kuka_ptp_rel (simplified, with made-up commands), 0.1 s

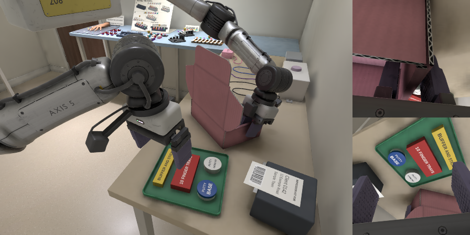R joints 42 26 -46 101 50 -102 139, 521 -136 185, 9 13 -99, -100 -1 -9, 94. L joints 56 29 -74 62 83 -73 -88, 579 194 48, -14 -28 -95, 90 -44 0, 27. Torso joints 442. Base. Camera 731 -339 464, -53 62 -58, 77 64 -2

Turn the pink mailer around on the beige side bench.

L: GRIP(22.3)
